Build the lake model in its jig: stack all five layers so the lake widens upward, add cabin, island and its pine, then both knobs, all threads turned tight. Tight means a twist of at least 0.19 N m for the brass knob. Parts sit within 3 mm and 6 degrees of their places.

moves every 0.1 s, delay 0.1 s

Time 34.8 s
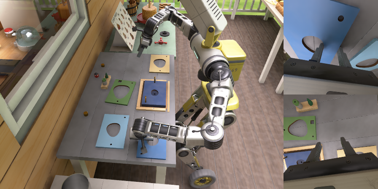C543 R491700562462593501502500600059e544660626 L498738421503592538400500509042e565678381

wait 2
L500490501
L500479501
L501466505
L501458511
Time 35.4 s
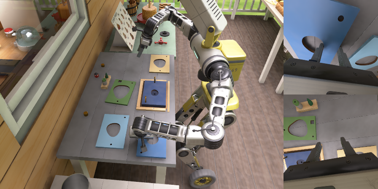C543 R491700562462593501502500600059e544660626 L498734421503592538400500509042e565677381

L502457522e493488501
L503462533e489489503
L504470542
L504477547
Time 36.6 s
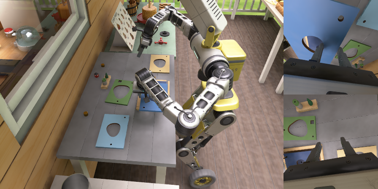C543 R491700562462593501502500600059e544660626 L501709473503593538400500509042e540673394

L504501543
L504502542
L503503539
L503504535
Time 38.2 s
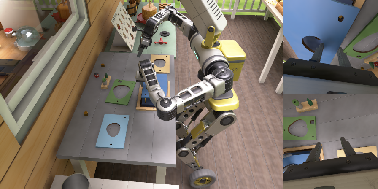C543 R491700562462593501502500600059e544660626 L503721506503592538400500509042e524678417

L500517499
L500520500
L500520500
L501515500
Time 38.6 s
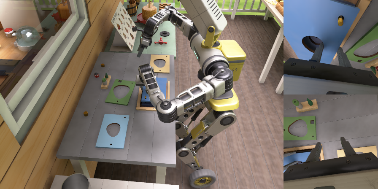C543 R491700562462593501502500600059e544660626 L503727506503592538400500509042e525681417

L500509500
L500504500
hold
hold
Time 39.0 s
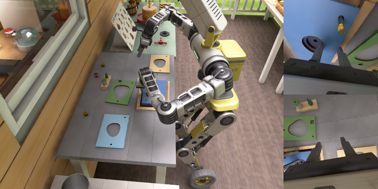C543 R491700562462593501502500600059e544660626 L503732506503592538400500509042e525684417

hold
L500500500500500500510
hold
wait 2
L500495500
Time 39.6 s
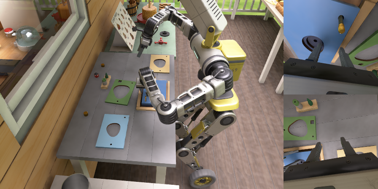C543 R491700562462593501502500600059e544660626 L503732506503592538400500509052e525684417

L500486500
L498476495498500500500
L493468485495500500500
L486470472490500501493
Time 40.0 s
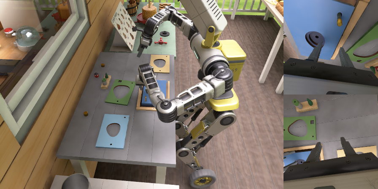C543 R491700562462593501502500600059e544660626 L503725505503593536400500509052e525681417

L480479460486500501500
L477489452484500501500
L476494448483500502500
L476497448482500502500
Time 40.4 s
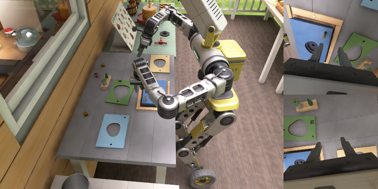C543 R491700562462593501502500600059e544660626 L495717487502599517400500509045e525671414

L476499449482500502500
L476501450482500502500
L476502451483500502500
L477504453483499502500
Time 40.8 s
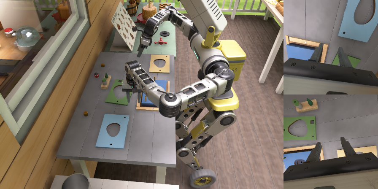C543 R491700562462593501502500600059e544660626 L485716465499600491400500509045e526666411

L479506455484499502500e500492500
L481510458485500502500
L482514462487500502500
L485520468489500501500
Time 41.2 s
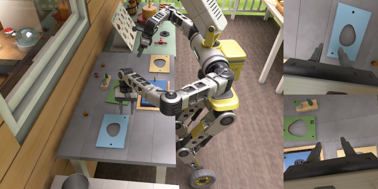C543 R491700562462593501502500600059e544660626 L476720446497595469400500508045e526663410

L488526477491500501500
L492527486494501501500
L497524493
L499516497
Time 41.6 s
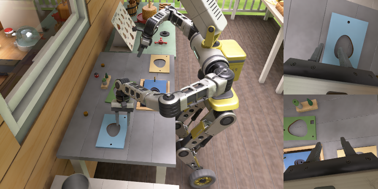C543 R491700562462593501502500600059e544660626 L472729438497591459400500509045e526667412

L500508500
hold
hold
hold
L500501500
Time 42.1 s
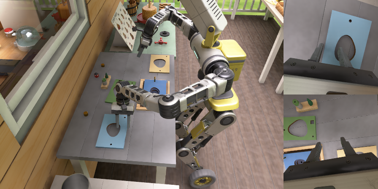C543 R491700562462593501502500600059e544660626 L472733437496591459400500509045e526669412

L501503500
L501505500500499500500
L500506500
L500506500
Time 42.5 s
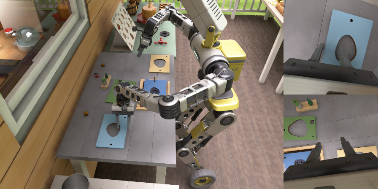C543 R491700562462593501502500600059e544660626 L472734437496591459400500508045e526669412

L500506500
L500506500
L500506501
L500504501
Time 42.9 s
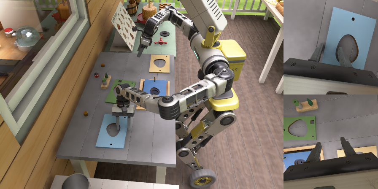C543 R491700562462593501502500600059e544660626 L472737437497591459400500508045e526671412

L500502500
hold
L500500500500500500460
L500500500500500500460
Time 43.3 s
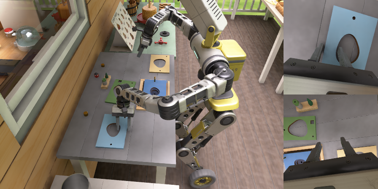C543 R491700562462593501502500600059e544660626 L472738437497591459400500508045e525671412

L500500500500500500465
hold
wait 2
L500489500
L501477501500502500500
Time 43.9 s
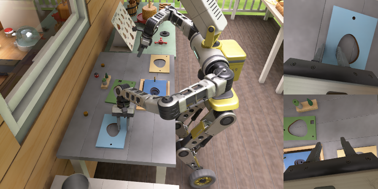C543 R491700562462593501502500600059e544660626 L472738437497591459400500508035e525671412

L502463505500507500500
L503456510500514500500
L505458515500522500500
L507468520500527500500
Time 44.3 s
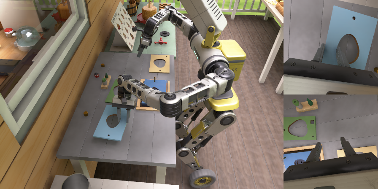C543 R491700562462593501502500600059e544660626 L473722440491591460403500523035e527665410

L507477521500529500500
L507483522500529500500e504487496
L507487522500529500500
L508490522500529500500
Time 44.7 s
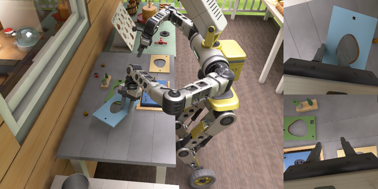C543 R491700562462593501502500600059e544660626 L476714448477591466418500557035e529658407

L508492522500529500500
L508494523500529500500
L508495524501529500500
L509496524501529500500
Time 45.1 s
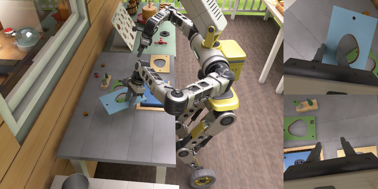C543 R491700562462593501502500600059e544660626 L479710459464591481455501589035e531656405

L510498523500529500500
L510498523500529501500e504498495
L510499523501529500500e503499497
L510499523501529500500e502502498
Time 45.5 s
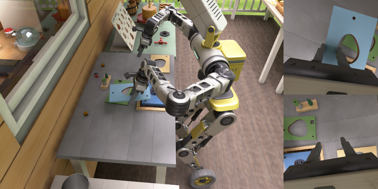C543 R491700562462593501502500600059e544660626 L483709469459591498496501600035e532656403

L510500524501529500500e501502499
L511500523500529500500
L512500523500529500500
L512500523501529500500
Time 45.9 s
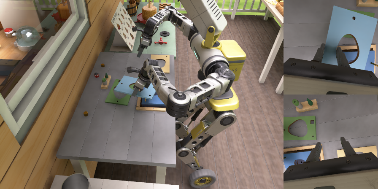C543 R491700562462593501502500600059e544660626 L488709479462591515539501592035e533657403

L512500523501530500500
L512500523500530500500
L512501522500529500500
L512502522501529500500
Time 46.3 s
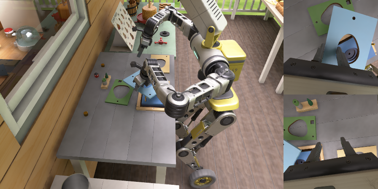C543 R491700562462593501502500600059e544660626 L493709489472591530574500567035e531659404

L513502522501529500500
L513502522500529500500
L513503521500529500500e491503513
L513504520501529500500
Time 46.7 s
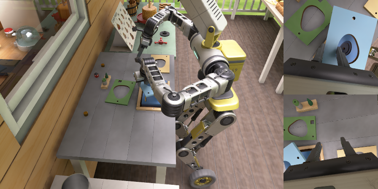C543 R491700562462593501502500600059e544660626 L498710498488591539596500529035e528662408

L512506518501527500500
L510509516500523500500
L506513510500513500500
L503516503500505500500
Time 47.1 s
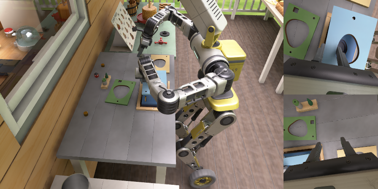C543 R491700562462593501502500600059e544660626 L502713505502591541600500496035e524664414

L501511500
hold
L500500500
hold
hold
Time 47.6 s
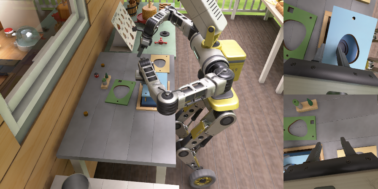C543 R491700562462593501502500600059e544660626 L503717506503591541600500492035e524667415

L500504500
L499508500500500499500
L499509500
L500508500
L501510500
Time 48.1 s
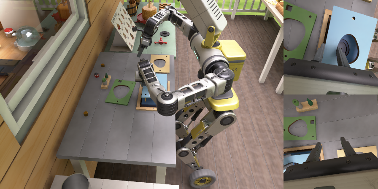C543 R491700562462593501502500600059e544660626 L503720506504591541600500492035e524668415

L500512500
L500515500
L500516500
L500514500
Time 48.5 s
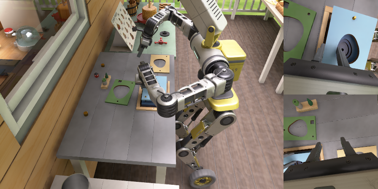C543 R491700562462593501502500600059e544660626 L503725506504591541600500492035e524671415

L500509500
hold
hold
hold
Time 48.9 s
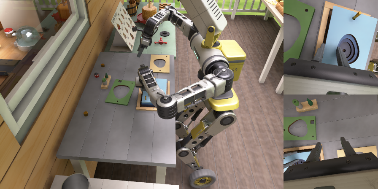C543 R491700562462593501502500600059e544660626 L503730506504591541600500491035e524673416

L500500500500500500510
hold
hold
hold
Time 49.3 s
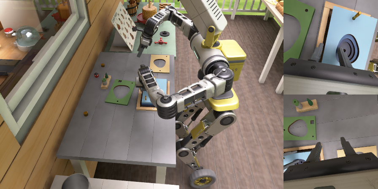C543 R491700562462593501502500600059e544660626 L503729506504591541600500492045e524673416

R505503501500500498507 L500495500
R514508502500501494500 L500486500
R527515505499502488500 L500473499
R539522507499502482500 L499461497500498500500
R546527509499502479500 L500454491499493500500
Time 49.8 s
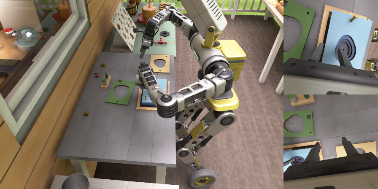C543 R497703563471596501503500600066e545661627 L503724506504591541600500492045e524671415

R549528509499503477500 L500453483499487500500e509471484
R547529508499503478500 L499458475500481500500e515471478
R542531507498502481500 L498466468500476500500e520479473
R533533506498501485500 L499475464499474499500e523485471
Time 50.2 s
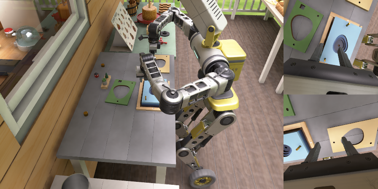C543 R517715567502600500507500600066e552664630 L502704499496591541600500510045e528659409

R523534504499501489500 L498483462499473499500e524488473
R514531502500501493500 L498489462499472500500e525490475
R506526501 L499493462499472500500
R501517500 L499495462499472500500
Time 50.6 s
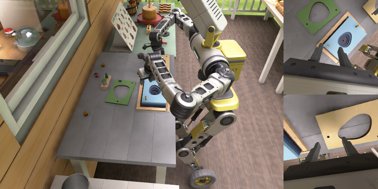C543 R528729569519598498509500600066e555667631 L502696484481592535588500548045e538654397

R500508500500500500500 L499498462500472499500
L499500461500472499500
L499500461499473499500
L500500461499473499500
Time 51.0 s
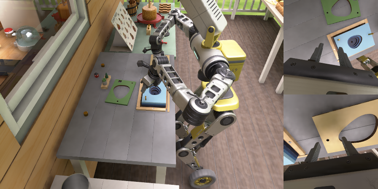C543 R528734569520598498509500600066e555669631 L502695467469592525561499579045e549653389

L500502461499472499500
L500502461499472500500
L501503461499472500500e520501490
L501504462500473499500e519502491
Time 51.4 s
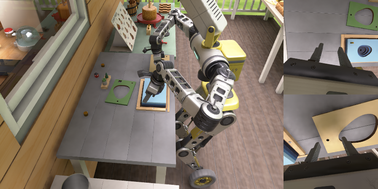C543 R528734569520598498509500600066e555669631 L502695453463592512529500596045e558655383

L501506463500474499500e517502493
R500500500 L501508469500478499500e513503495
L501509479499485500500e508506496
L501508488499492500500e504505498
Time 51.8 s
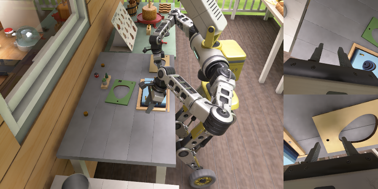C543 R528734569520598498509500600066e555668631 L503698435462593496487499599045e566656380

hold
L500501499500499500500
hold
hold
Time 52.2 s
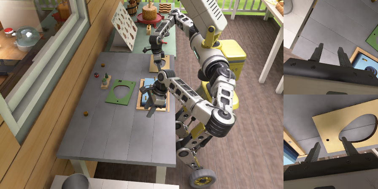C543 R528734569520598498509500600066e555668631 L503700432463593492479500598045e567657379

R500501500
R500503501
R500505501
R499506500
R499506500
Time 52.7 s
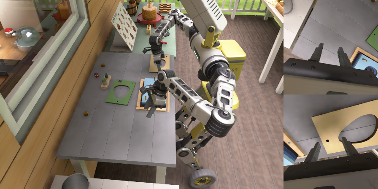C543 R528735570520598498509500600066e555668631 L503700432463593492480500598045e567657379

R500506500
R500506500
R500506500
R500505500
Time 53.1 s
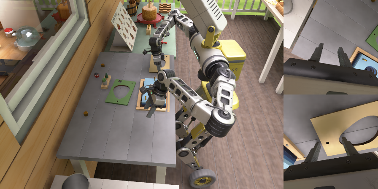C543 R528737570520598498509500600066e554669631 L503700432463593492480500598045e567657379

hold
hold
R500499500500500500460
R500499500500500500460
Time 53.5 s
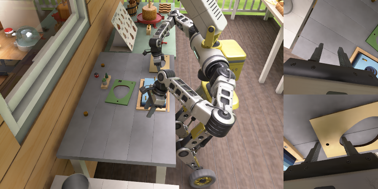C543 R528739570520598498509500600066e554669631 L503700432463593492480500598045e567657379

R500500500500500500460
R500500500500500500490
R500500500500500500490
R500500500500500500490
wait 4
R500489500
R500477499500498500500
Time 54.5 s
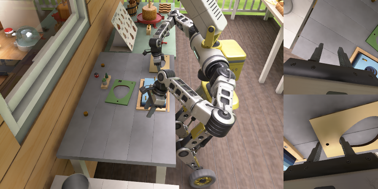C543 R528739570520598498509500600056e554669631 L503700432463593492480500598045e567657379

R499464497500492500500
R498456494500486500500
R498459491500479500500
R497469489501473499500e476490490 Le500501500
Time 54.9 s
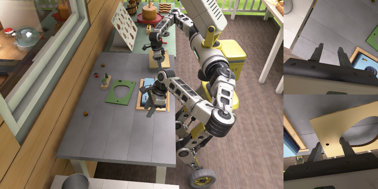C543 R528727569519598499502501600056e553667630 L503700432463593492480500598045e567657379

R497478488501470499500
R496483488500471500500
R497488487500471500500
R496490487500471500500
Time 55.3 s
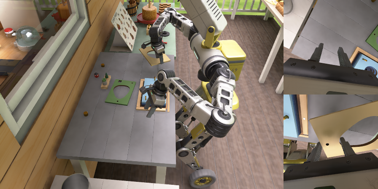C543 R526714563518598508458500591056e543663626 L503700432463593492480500598045e567657379

R496492487500471500500
R496494488500471500500
R496496488501471500500
R496497487500471500500e482494484
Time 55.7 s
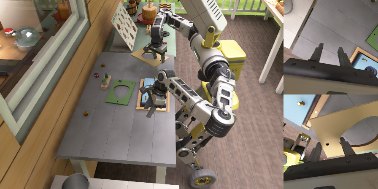C543 R525711558513598515424500564056e534662620 L503700432463593492480500598045e567657379

R496497487500472500500
R495498487500472501500 L500500500
R495499487500471501500e487493487
R496499486500471500500e488489487
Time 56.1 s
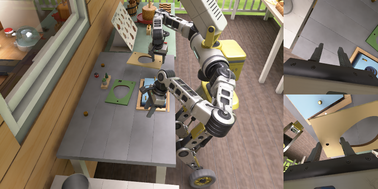C543 R523710552505598519404500527056e527660613 L503700432463593492480500598045e567657379

R496499486500471500500e489492488
R495500486500471501500e489497487
R495500486500471501500e490499488
R496500486500471500500e491500490
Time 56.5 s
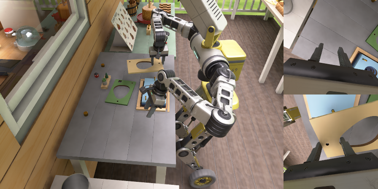C543 R521709547498598520401500489056e522657608 L503700432463593492480500598045e567657379

R496501486500471500500e492501491
R495501486499471500500e494501491
R496501485499471500500e494501492
R496501485500471501500e494500492
